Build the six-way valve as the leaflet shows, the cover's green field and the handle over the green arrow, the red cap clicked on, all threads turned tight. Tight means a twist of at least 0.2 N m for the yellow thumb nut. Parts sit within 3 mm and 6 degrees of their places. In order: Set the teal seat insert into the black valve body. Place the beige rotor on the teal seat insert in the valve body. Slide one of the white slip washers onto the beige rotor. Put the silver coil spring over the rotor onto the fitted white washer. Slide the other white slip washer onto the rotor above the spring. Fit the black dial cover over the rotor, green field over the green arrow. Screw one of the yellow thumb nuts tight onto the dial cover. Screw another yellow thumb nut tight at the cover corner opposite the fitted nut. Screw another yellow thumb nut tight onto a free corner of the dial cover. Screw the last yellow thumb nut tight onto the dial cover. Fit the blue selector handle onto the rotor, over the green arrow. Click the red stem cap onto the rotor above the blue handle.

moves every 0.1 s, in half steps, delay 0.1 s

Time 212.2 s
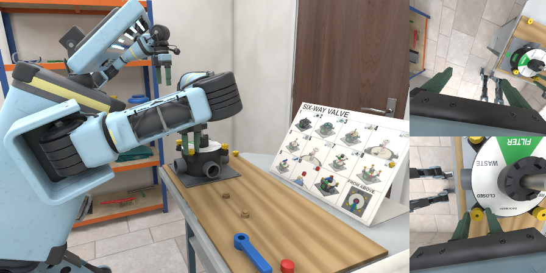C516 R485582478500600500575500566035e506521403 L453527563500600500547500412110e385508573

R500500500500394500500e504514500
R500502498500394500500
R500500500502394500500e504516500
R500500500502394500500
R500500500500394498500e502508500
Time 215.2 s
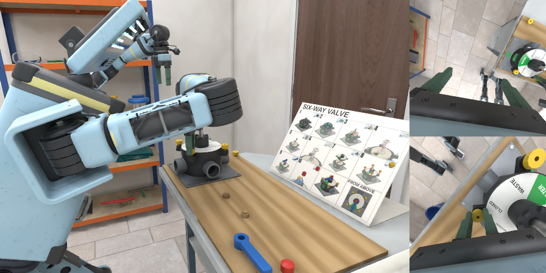C516 R485582478500600500541500591024e506523404 L453527563500600500547500412110e385508573

R504500498498608502500e496480497
R504500498498610502500
R503500496498610500500
R503500496498610500500e494480499
R503500496498610502500
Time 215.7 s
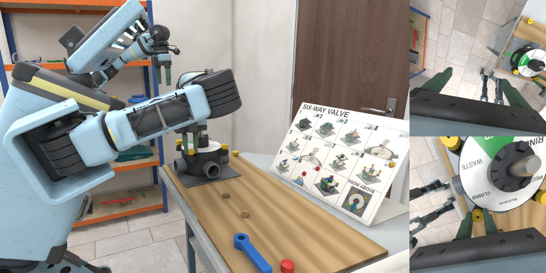C516 R485582479501600501597499523024e505520404 L453527563500600500547500412110e385508573

R502500496498610502500e492478501
R502500496498608502500
R502500496498608502500e492478499
R502500496498610504500
R500500496498610504500e490476501
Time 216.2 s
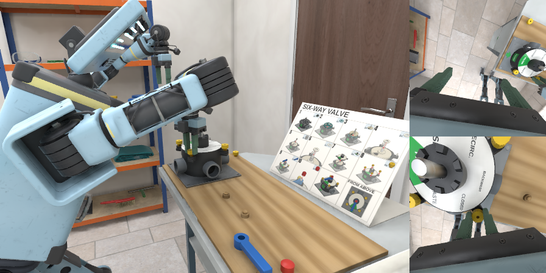C516 R485582478501600500570499429024e503514404 L453527563500600500547500412110e385508573

R500500496500608502500
R500500498500608502500
R500500498500602502500e488476501
R500500498500564502500
hold
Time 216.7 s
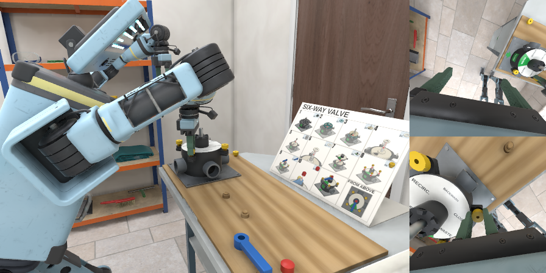C516 R485582478501600500479500402024e500507405 L453527563500600500547500412110e385508573

hold
hold
R500498500500524502500
R500498500500542502500
R500498500500530502500
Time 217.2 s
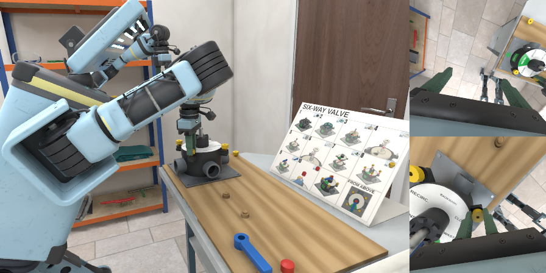C516 R485582478501600500466500406024e500506405 L453527563500600500547500412110e385508573

hold
hold
R500498500500524502500
R500498500500544502500
R500498500500532500500
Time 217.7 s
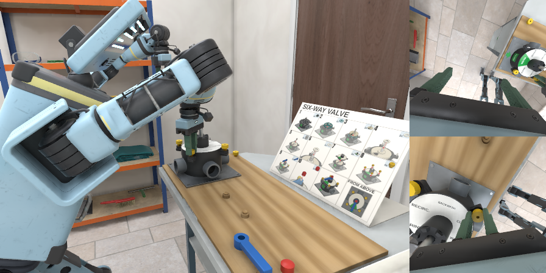C516 R485582478500600500447500415024e499505405 L453527563500600500547500412110e385508573

hold
hold
hold
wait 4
R500496500500522500500e492486501
R500496500500542500500
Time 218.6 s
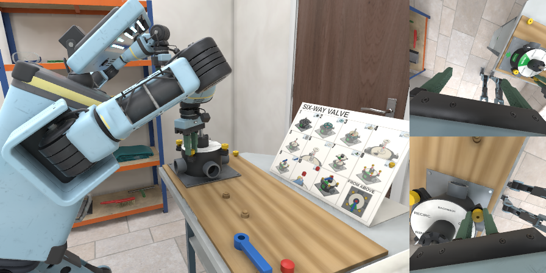C516 R485582478500600500435500424024e498503405 L453527563500600500547500412110e385508573

R500496500500532500500
hold
hold
R500496500500524500500
R500496500500542500500
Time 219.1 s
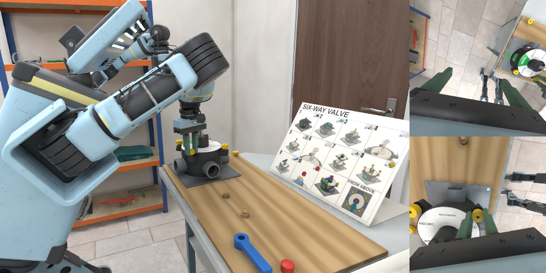C516 R485582478500600500423500436024e497502406 L453527563500600500547500412110e385508573

R500496502500530500500
hold
R500496502500502500500
hold
R500496502500500500511
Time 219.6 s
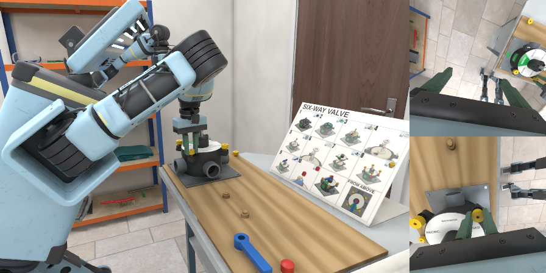C516 R485582478501600500413500451024e496501406 L453527563500600500547500412110e385508573

hold
R500498500
hold
R500502498500492502500
R500502498500454500500e506510497
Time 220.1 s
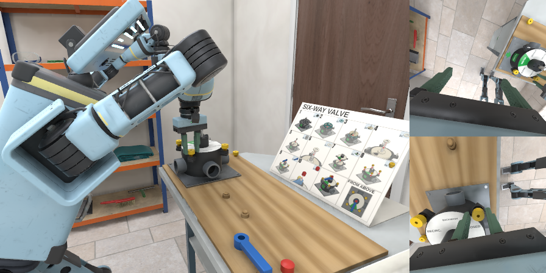C516 R485582478500600500414500449035e496501406 L453527563500600500547500412110e385508573

R500500500500412500500
R500500500500392500500e517528494
R502500500500390498500
R500502500500390498500e514524496
R500502500500390500500
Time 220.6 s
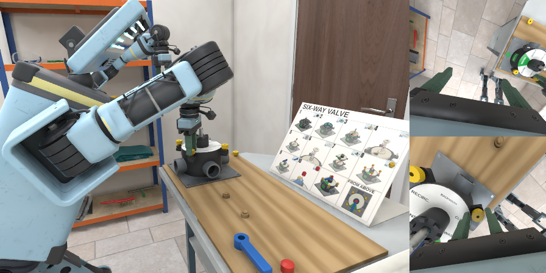C516 R485582478500600500491500400035e500508405 L453527563500600500547500412110e385508573

R500500500500390500500e513526494
R500500500500390500500
R500500500500390500500e510520497
R500500500502390500500
R500500500502390500500
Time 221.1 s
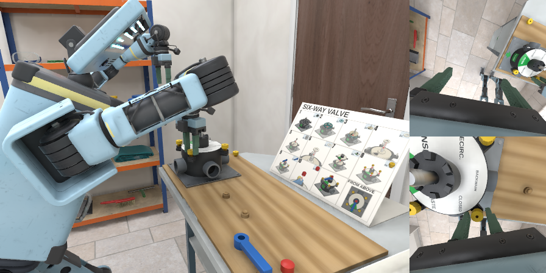C516 R485582478500600500582500443035e504515404 L453527563501600500547500412110e385508573

R500500498500390498500e508520497
R500500500500390498500
R500500500500390500500e504514502
R500500500500390500500
R500500500500390498500
